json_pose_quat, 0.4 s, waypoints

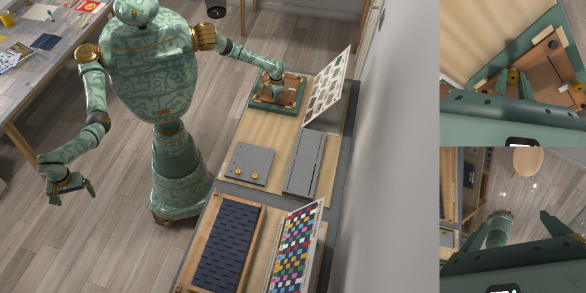R 576 -360 402, 0 1 -100, 0 -100 -1, 110. L 5 595 82, -1 0 -100, -100 -9 1, 22. Base. Camera 1354 40 1510, -61 10 -79, 24 97 -6
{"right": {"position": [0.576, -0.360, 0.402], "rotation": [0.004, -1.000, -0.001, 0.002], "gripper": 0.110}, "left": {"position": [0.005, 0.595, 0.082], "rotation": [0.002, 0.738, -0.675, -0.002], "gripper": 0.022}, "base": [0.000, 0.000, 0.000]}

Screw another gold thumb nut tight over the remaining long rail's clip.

{"left": {"position": [0.004, 0.594, 0.087], "rotation": [0.002, 0.736, -0.677, -0.002], "gripper": 0.035}}
